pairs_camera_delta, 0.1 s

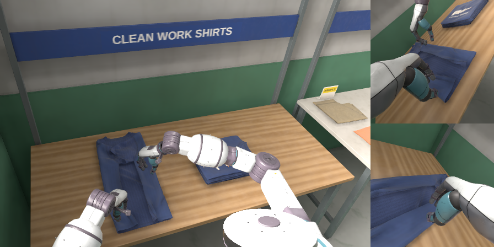R -186 226 1544, -7 78 62, -85 -38 38, 29, tips 21 33 153, 30 83 154, 6 83 154. L -284 390 1346, -8 78 63, -13 61 -78, 29, tips 21 -33 154, 30 -83 155, 6 -83 155. Base. Camera 1262, 8 -78 -62

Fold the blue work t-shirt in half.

R: position x=+11 y=+13 z=-12 rotation rx=-0.2 ry=+2.3 rz=+1.9 grip=+1 thumb thumb_x=+0 thumb_y=+0 thumb_z=+0 index index_x=+0 index_y=+0 index_z=+0 middle middle_x=+0 middle_y=+0 middle_z=+0 | L: position x=+0 y=+2 z=+2 rotation rx=+0.2 ry=-1.6 rz=-1.2 grip=+1 thumb thumb_x=+0 thumb_y=+0 thumb_z=+0 index index_x=+0 index_y=+0 index_z=+0 middle middle_x=+0 middle_y=+0 middle_z=+0 | base forward=+0 left=+0 turn_left=+0.0
